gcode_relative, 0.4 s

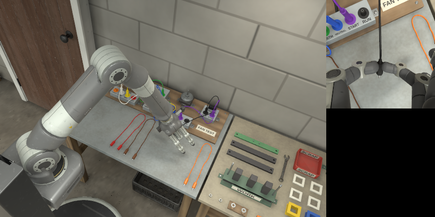R 581 -292 97, 33 -17 -93, -45 -89 0, 5, tips 0 -16 158, 30 106 170, 0 12 160, -30 106 171. Base. Camera -219 -559 1289, 59 25 -77, 46 -89 6

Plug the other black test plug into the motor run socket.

G91 G1 X22.3 Y-3.4 Z24.6 A-6.4 B-20.3 C13.4 S0.0
M100 (thumb) 0.0 2.0 -1.0
M100 (index) 0.0 -5.5 3.3
M100 (middle) 0.0 -3.3 -1.9
M100 (ring) 0.0 -6.6 3.3
